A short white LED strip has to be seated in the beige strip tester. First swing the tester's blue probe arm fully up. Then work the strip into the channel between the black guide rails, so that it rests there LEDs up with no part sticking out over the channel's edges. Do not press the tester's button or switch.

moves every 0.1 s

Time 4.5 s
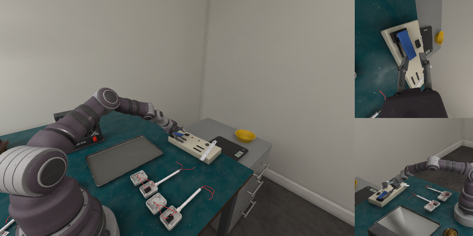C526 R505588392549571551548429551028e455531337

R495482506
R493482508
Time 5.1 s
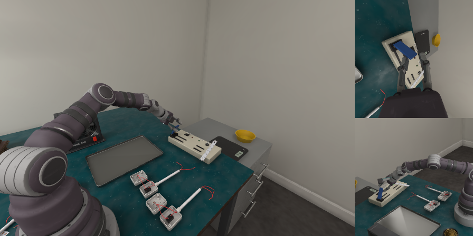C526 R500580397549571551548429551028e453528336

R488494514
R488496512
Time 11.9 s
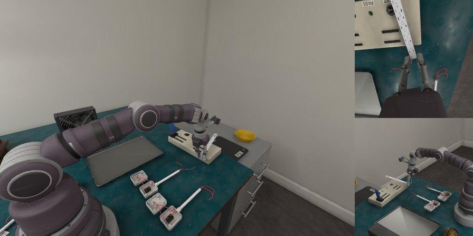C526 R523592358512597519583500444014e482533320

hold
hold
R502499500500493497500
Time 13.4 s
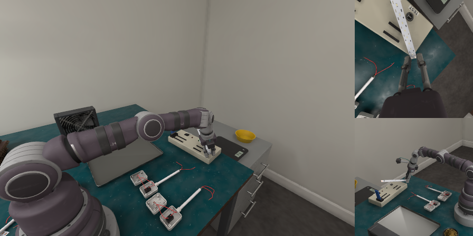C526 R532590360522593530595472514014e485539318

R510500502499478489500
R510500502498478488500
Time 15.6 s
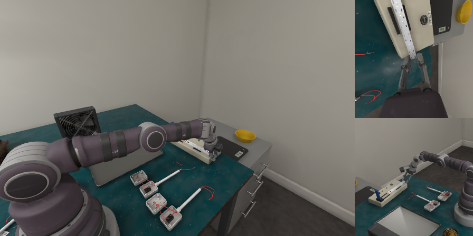C526 R537595363531587539560450562014e486544317

hold
R499500499500499499500
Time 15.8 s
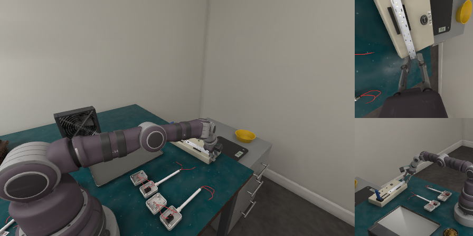C526 R537595363531587539560450562014e486544317

R499499499
R499499498
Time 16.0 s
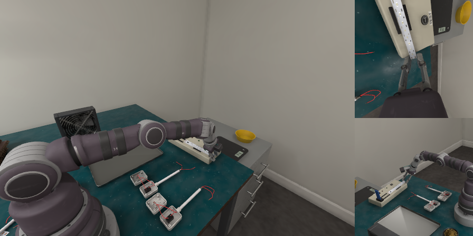C526 R537595362531586540559450563014e486543317

R499500499
hold
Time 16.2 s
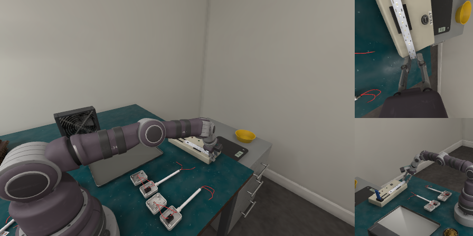C526 R537595362531586540559450563014e486542317

hold
hold
R500500500500499500514
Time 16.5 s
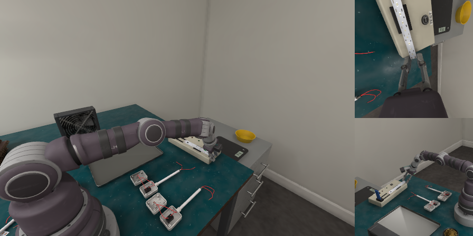C526 R537595362531586540559450563014e486542318

hold
hold
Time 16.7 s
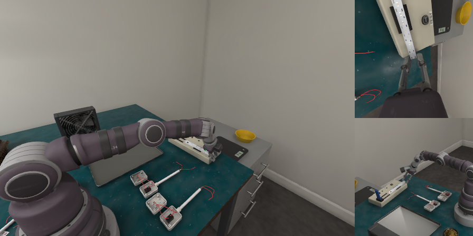C526 R537595362531586540559450563016e486542317

hold
hold
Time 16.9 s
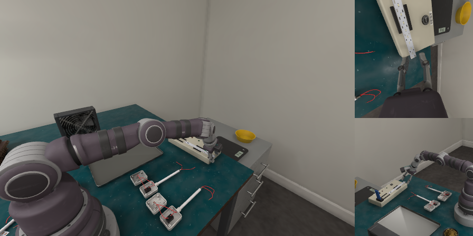C526 R537595362531586540559450563028e486542317

hold
R501500500
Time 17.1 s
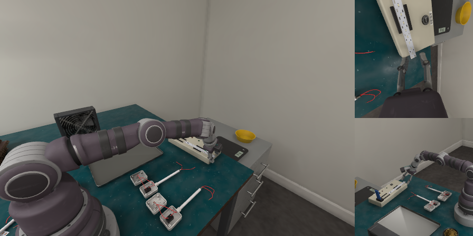C526 R537595362531586540559450563028e486542317

R504499497501500499500
R507498495503501496500
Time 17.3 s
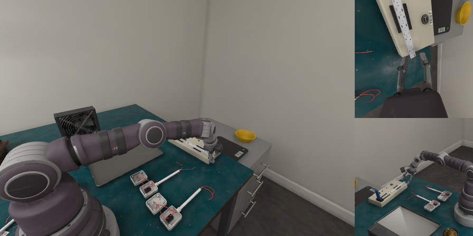C526 R538595362531586540559449563028e486542317

R509495496507502491500
R510493500510503487500
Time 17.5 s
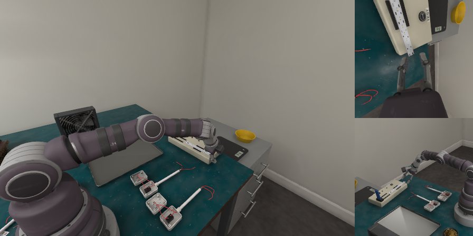C526 R539594361536582544556443560029e485540318

R509492503512503485500
R508493505512503486500
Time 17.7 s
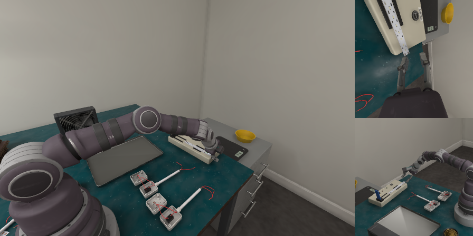C526 R541593362544575549552434555029e483536320

R505495504508502490500
hold
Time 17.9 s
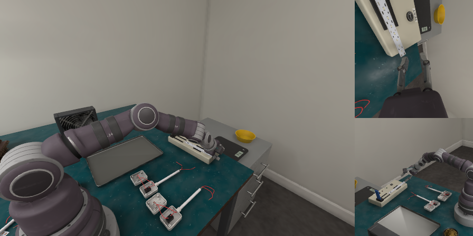C526 R542592362549570552549429551029e482535321

hold
hold
hold
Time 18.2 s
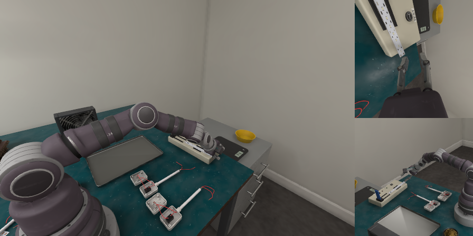C526 R542592363550570552548428550029e482535322

R498500502
R497500503
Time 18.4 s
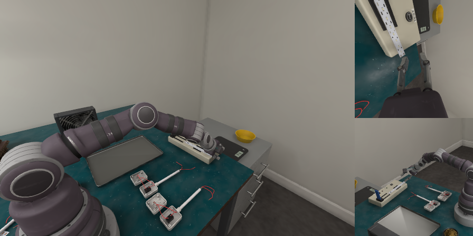C526 R541592363550570552548428550029e482535322

R497500503
R498500502
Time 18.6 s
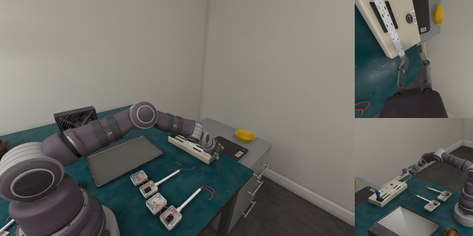C526 R541592363550570552548428550029e481534322

R497499503
R496498504
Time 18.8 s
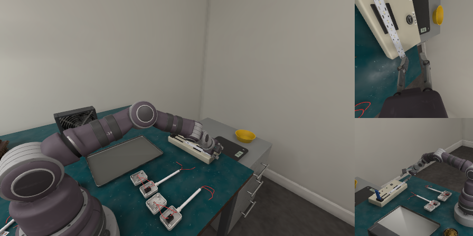C526 R540592364550570552548428550029e481534322

R495499505
R494500506
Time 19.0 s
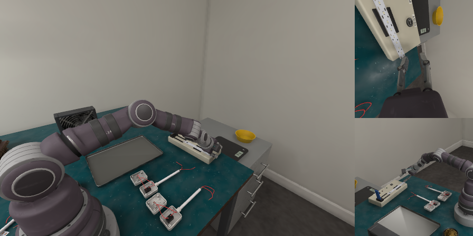C526 R540592365550570552548428550029e480534323

R492501507
R492501507
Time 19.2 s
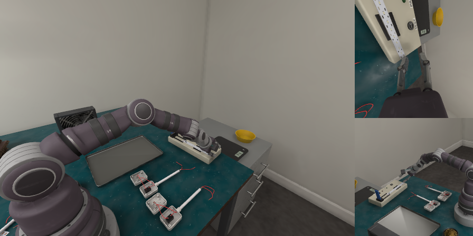C526 R538592366550570552548428550028e480533324

R494501505
hold
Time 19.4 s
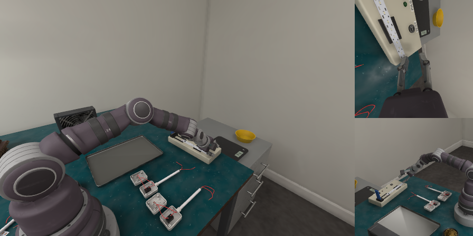C526 R537592367550570552548428550028e479533324

hold
hold
R498501502
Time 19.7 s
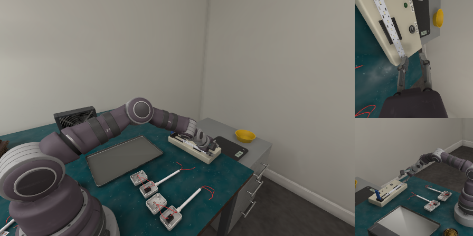C526 R537592367550570552548428550028e478533325

R495501505
R490500509500499500500
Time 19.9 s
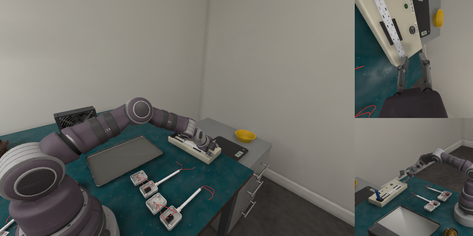C526 R536592367550570552548428550028e478533325

R486500513
R485500514
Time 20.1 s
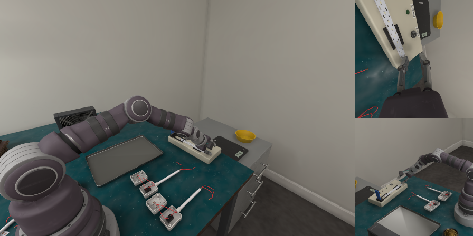C526 R534592369549570552548428551028e477532326

R486501513
R489501510
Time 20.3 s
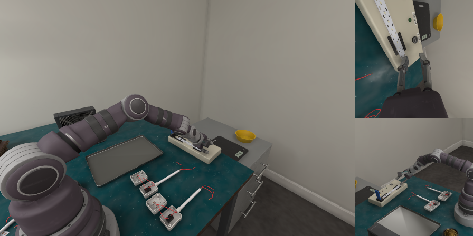C526 R532592372549570552548428551028e475532327

R492500507
R495500505
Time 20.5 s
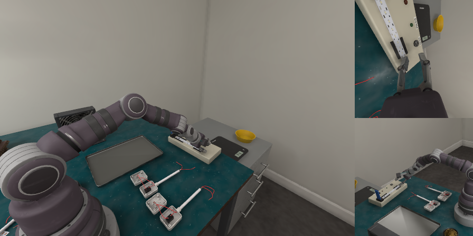C526 R530592373549570552548428551028e474532328

hold
hold
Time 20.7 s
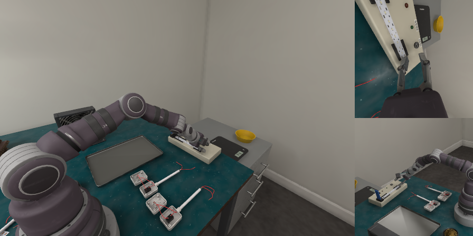C526 R530592374549570552548428551028e474531328

hold
R500495497
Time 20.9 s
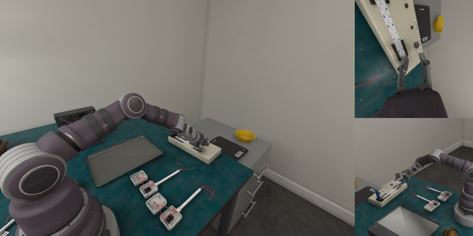C526 R529592374549570552548428551028e474532328

R499488493
R493479484
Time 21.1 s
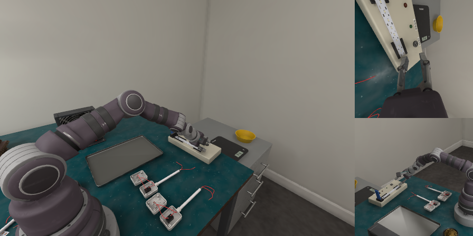C526 R529590372549570552548428551029e473530328

R485474477
R480473474
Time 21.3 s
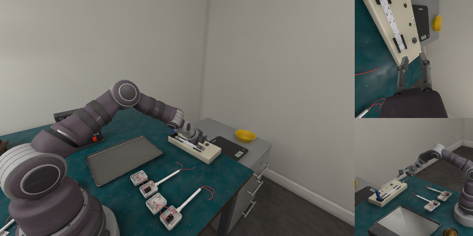C526 R527585368549570552548428551029e471524327

R480476475
R484481480
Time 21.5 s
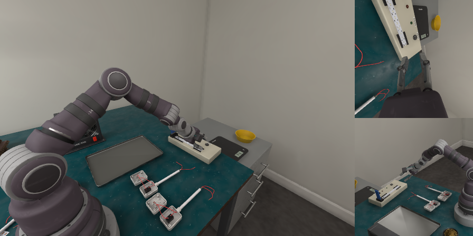C526 R523581364549570552548428551029e468518325

R489487486
R494493492
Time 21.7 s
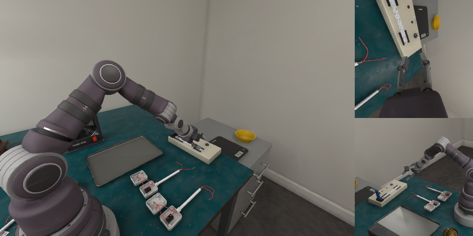C526 R521579362549570552548428551028e466514324

hold
hold
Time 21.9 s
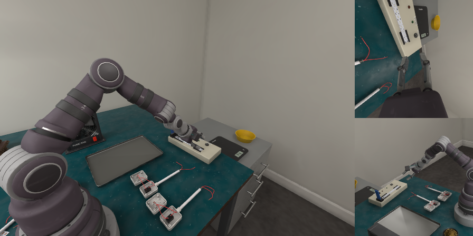C526 R521578361549570552548428551028e466513323

hold
hold
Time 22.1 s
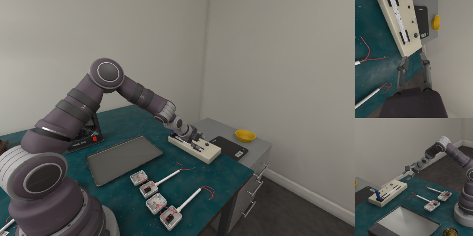C526 R521578361549570552548428551028e466513323

hold
hold
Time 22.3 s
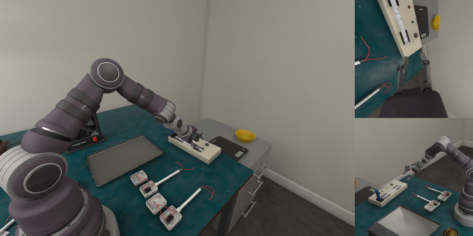C526 R521578361549570552548428551028e466513323

hold
hold
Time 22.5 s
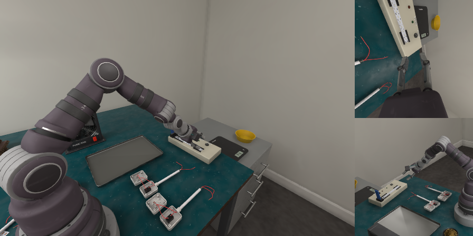C526 R521578361549570552548428551028e466513323

hold
hold
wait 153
done
